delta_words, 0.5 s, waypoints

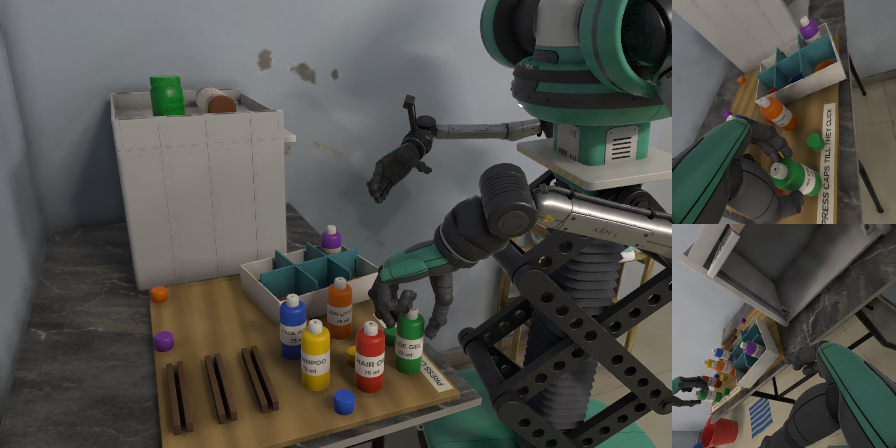R 141 312 1055, 12 20 -97, -93 37 -4, 96, tips 15 -12 123, 21 106 124, 4 106 125, -13 107 122, -28 104 102. L 103 365 579, 0 100 0, 81 0 -58, 39, tips 15 -20 124, 24 -74 125, 6 -74 125, -10 -40 66, -21 -39 59. Base. Camera 1146, 0 37 93, 100 -1 0

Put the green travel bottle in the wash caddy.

R right 0t500500500 L right 0 close 25t501477495i499512498m500511497r500500497l501500497 B500500500
